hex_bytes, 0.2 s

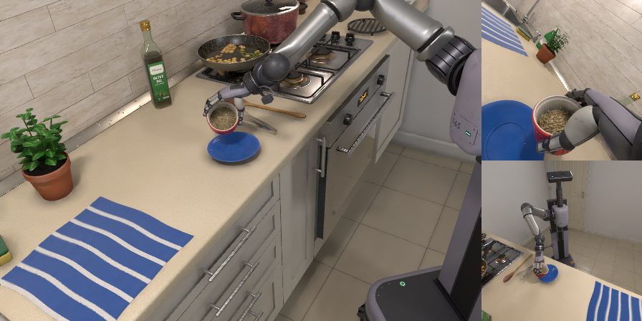R -93 598 1001, -30 95 -1, -95 -30 11, 81, tips 13 -4 104, 19 94 101, 3 90 106, -11 88 103. Camera 695, -5 60 80, 100 8 0

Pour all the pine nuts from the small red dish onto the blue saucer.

7737C38507FB6F36EB2727F18008007F48017F780080080080F7F3803
